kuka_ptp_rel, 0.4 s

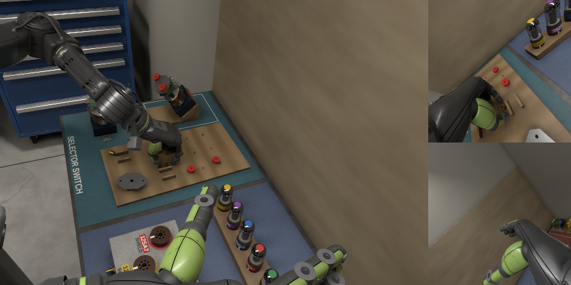R joints 43 68 1 141 -137 80 -50, 448 -293 436, 82 55 -14, 57 -82 6, 96, tips 15 -12 123, 21 106 124, 4 106 125, -13 107 122, -28 104 102. L joints 77 50 -93 116 40 -69 75, 492 170 26, 1 0 -100, -100 3 -1, 11, tips 15 -28 124, 15 -65 125, 6 -44 74, -10 -40 66, -22 -39 59. Torso joints 422. Base. Camera 328 -418 684, 32 65 -69, 92 -37 9

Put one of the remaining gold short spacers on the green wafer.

R: PTP_REL {A1 0.08, A2 0.00, A3 -0.04, A4 -0.01, A5 0.02, A6 0.02, A7 0.00}
L: PTP_REL {A1 0.85, A2 -0.17, A3 -1.57, A4 -0.13, A5 -0.21, A6 0.69, A7 0.89}
L: GRIP(11.4)
